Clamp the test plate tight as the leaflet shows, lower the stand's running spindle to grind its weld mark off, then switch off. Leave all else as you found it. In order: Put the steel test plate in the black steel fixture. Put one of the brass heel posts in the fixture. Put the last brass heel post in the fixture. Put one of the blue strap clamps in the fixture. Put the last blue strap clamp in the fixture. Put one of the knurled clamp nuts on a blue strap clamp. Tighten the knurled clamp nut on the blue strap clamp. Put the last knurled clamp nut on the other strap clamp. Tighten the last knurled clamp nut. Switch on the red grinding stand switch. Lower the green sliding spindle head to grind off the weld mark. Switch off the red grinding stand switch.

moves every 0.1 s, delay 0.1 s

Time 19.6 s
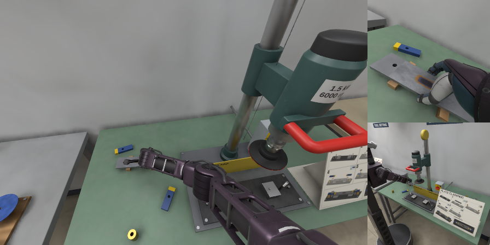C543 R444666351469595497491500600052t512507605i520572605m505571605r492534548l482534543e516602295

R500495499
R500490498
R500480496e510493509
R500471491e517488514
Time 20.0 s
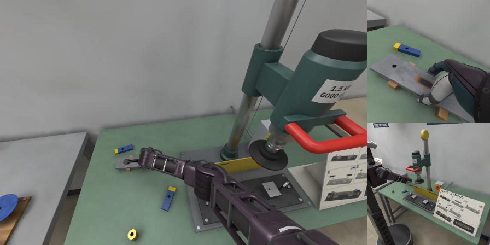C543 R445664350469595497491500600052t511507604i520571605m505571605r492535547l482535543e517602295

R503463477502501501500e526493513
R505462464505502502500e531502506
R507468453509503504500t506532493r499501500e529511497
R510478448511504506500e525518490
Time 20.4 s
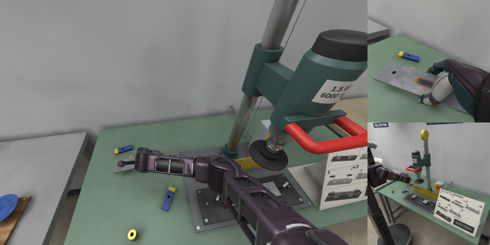C543 R446651340468595503494495600050t509507604i520571605m504569605r492535547l482535543e526600299

R514481448512505507500t507533493m501487497e523520486
R517482450512504506500e521533471
R518482458511503505500e518550446
R519485469509503504500e514549437
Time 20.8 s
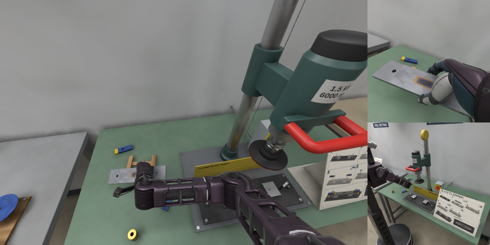C543 R452644320460589520500478598050t511507605i520571605m505568605r491536547l482535542e537610292

R520486475508504503500e512535444
R524485473508504503500e516524452
R531483468509503503500e524520449
R539484469510503503500e532515444
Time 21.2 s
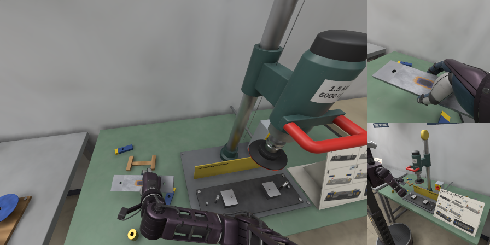C543 R461638310458585533506467594050t511507605i520571605m505568605r491536547l482535542e543626269

R545486474509502503500t507533493i498482497e538509443
R549490481506502502500e543501446
R551494488504501501500e546492453
R552497493501499500500e552482471
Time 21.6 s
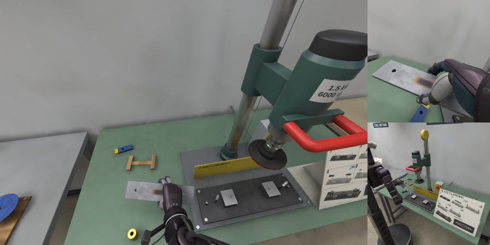C543 R480634301456579542510458590050t512506605i520570605m505567605r491536547l482535542e558630247

R553498497499498500500e558474488
R552499501497498499500e559466500
R552501503494497498500e559457506
R552503505492496497500e556447511
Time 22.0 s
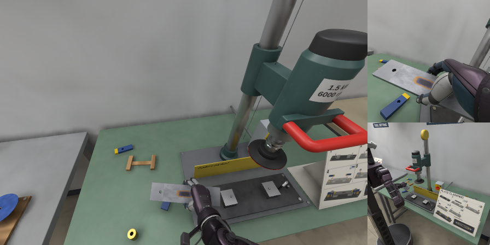C543 R502634300455580539507460591050t513506605i520570605m505567605r491536547l482535542e581620239

R552502506491495496500e553439513
R552502508489494495500e547432515
R551503508488494494500e537431514
R551504509488494494500e528431513
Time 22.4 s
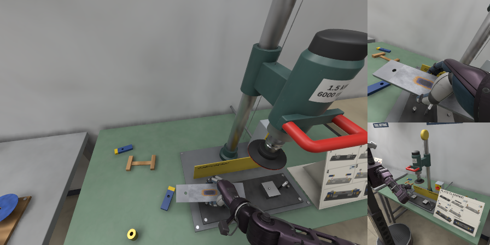C543 R524637302458588523497474596050t513506605i520570605m505567605r491536547l482535542e603596244

R551504509488493493500e521433511
R551505509487494493500
R551506509488494492500
R547506508491495494500
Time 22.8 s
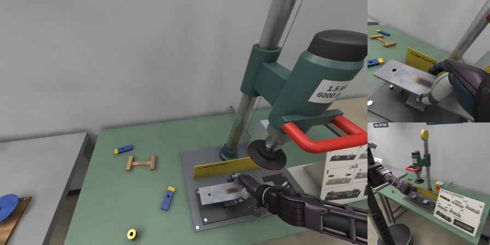C543 R546641305465594503487492599050t513506605i520570605m505567605r491536547l482535542e612570248

R542507508495497496500
R535508506
R526509503499500499500
R517508501
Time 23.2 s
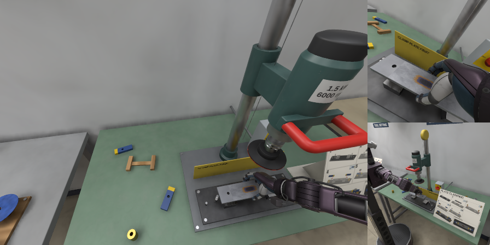C543 R562645308469595495482500598050t514506605i520571605m505568605r491536547l482535542e613561248

R509507501
R503504500
R501500499t503534493i498482498m500489497
R500498499
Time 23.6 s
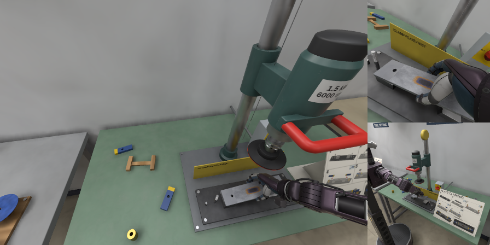C543 R566649309469595495482500598050t514506605i520571605m505567605r491536547l482535542e613563248

hold
hold
hold
hold
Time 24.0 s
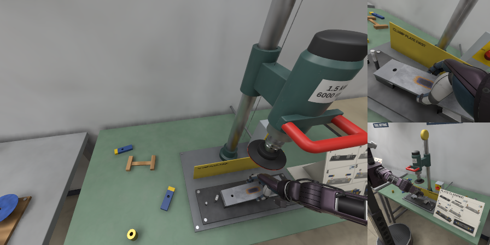C543 R567650309470595494482500598050t513507605i520571605m504568605r491536547l482535542e613563248

hold
R498497499
hold
hold
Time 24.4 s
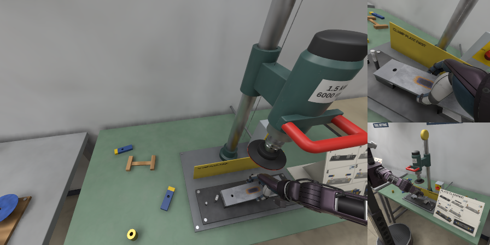C543 R566650309470595494482500598050t513507605i520571605m504568605r491536547l482535542e613563248

hold
hold
hold
hold
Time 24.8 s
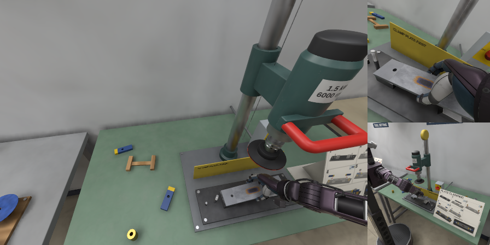C543 R566650309469595494482500598050t513507605i520571605m504568605r491536547l482535542e613563248

hold
Re501503496
hold
R499497498
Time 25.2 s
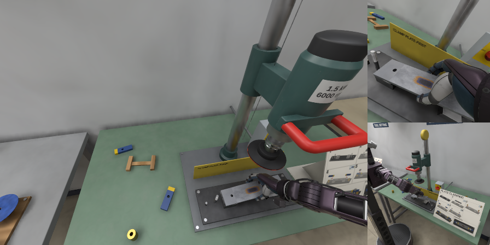C543 R566650309469595494482500598050t513507605i520572605m504568605r491536547l482535542e613564247

Re500505495
hold
Re500506493
Re499510491
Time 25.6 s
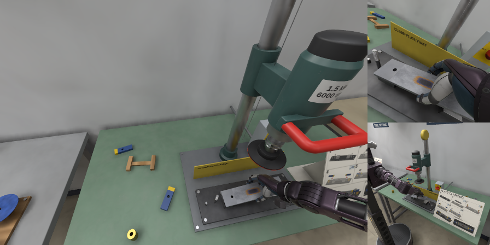C543 R566650308470595494482500598050t513507605i520571605m504568605r491536547l482535542e613566245

Rt503532493m502488497e499512488
Re498514487
Re496518486
Re495520483
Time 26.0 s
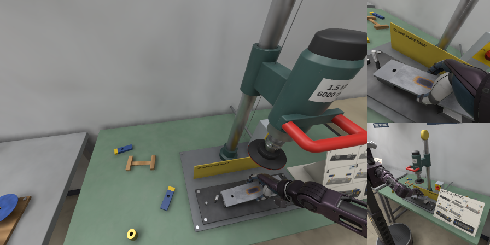C543 R566649308469595494482500598050t512507605i520571605m505568605r491536547l482535542e612572239

R498499500499500502500e496514491
R499501501498500505500e500499506
R499502502496500507500
R501503503495500508500
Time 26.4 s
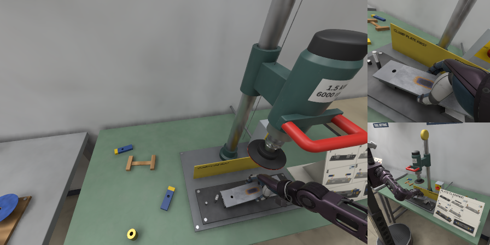C543 R566650309465593492482502598050t511507605i520571605m506568605r491536547l482535542e611578236

R501503503495500508500
R501503502496500508500e496513501
R499502501496500508500t507532493i497481497e495517497
R499500500498500505500e496512498
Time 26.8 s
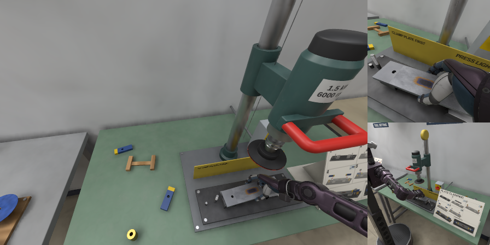C543 R566653309454588486481506598050t510507605i520571605m506568605r491536547l482535542e610579239

R499499500e498505500
R499500500e499503501
R499502500e498505501
R499503499e498505500
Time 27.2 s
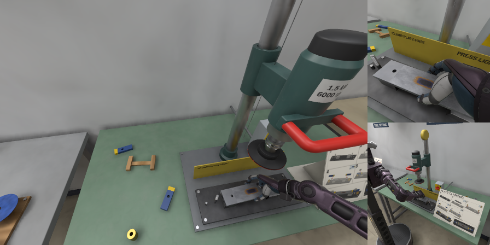C543 R566654310451586485481507598050t512507605i519571605m506568605r491536547l482535542e609582238

R499504499e498505500
R499506499e497508500
R499497500e500500499
Re501498500
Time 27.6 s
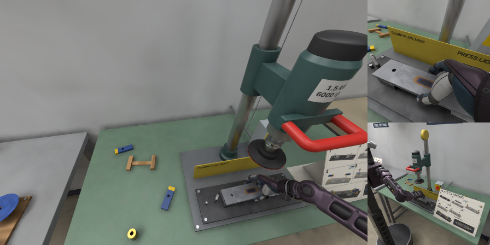C543 R567655311452586485481506598050t513507605i519571605m506567605r491536547l481535542e609584239

hold
hold
hold
hold
